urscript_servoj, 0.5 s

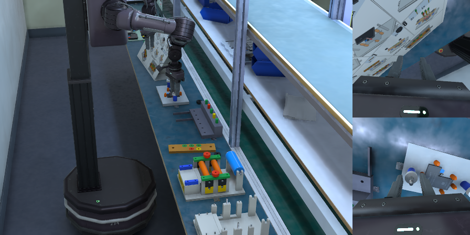R joints 84 27 -118 109 -62 -14 -30, 361 -89 70, 0 0 -100, -34 94 0, 37. L joints 106 90 -125 130 -75 -12 -91, 300 345 158, 0 0 -100, -64 -76 0, 37. Torso joints 773. Base. Camera -104 -2467 1238, 17 86 -48, 98 -19 0
servoj([1.4736, 0.4634, -2.0619, 1.8971, -1.0850, -0.2503, -0.5198]) # right
rq_move(168) # right
servoj([1.8426, 1.5682, -2.1756, 2.2702, -1.3126, -0.2105, -1.5967]) # left
rq_move(168) # left
set_torso([0.773])
set_base([0.000, 0.000, 0.0000])

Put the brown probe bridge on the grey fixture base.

servoj([1.5783, 0.6166, -2.0182, 2.0402, -1.1678, -0.1927, -0.4965]) # right
rq_move(92) # right
servoj([1.8427, 1.5662, -2.1754, 2.2722, -1.3134, -0.2111, -1.5928]) # left
set_base([0.000, 0.000, -0.0001])
